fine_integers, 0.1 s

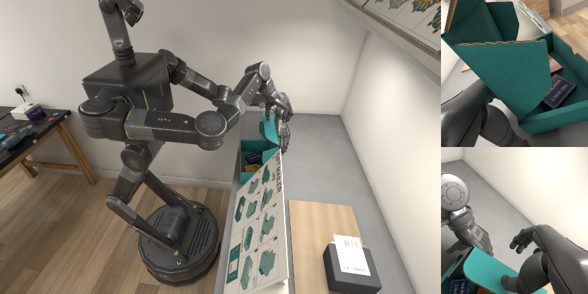R 521 149 1073, -7 -1 -100, 98 17 -7, 48, tips 15 16 124, 24 78 125, 6 78 125, -10 40 66, -22 39 60. L 521 213 874, -21 -12 -97, -34 94 -4, 96, tips 15 12 123, 21 -106 124, 4 -106 125, -13 -107 122, -28 -102 104. Base. Camera 517 -694 1606, -22 74 -64, 97 24 -4
52122,14918,107345,-19887,-23705,818,4759,1484,1553,12410,2411,7833,12505,596,7792,12486,-982,4003,6637,-2167,3901,5951,52089,21281,87394,5023,-28693,1159,9600,1511,1192,12307,2131,-10573,12422,438,-10591,12531,-1287,-10678,12185,-2750,-10196,10353,0,0,0

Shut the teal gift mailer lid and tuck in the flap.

50235,14654,106418,-19855,-23713,853,4744,1491,1589,12385,2413,7821,12503,594,7797,12482,-983,4004,6640,-2149,3902,5963,52088,21298,87375,5021,-28687,1160,9600,1496,1181,12334,2141,-10620,12404,432,-10609,12529,-1284,-10691,12182,-2797,-10411,10210,4,-7,0
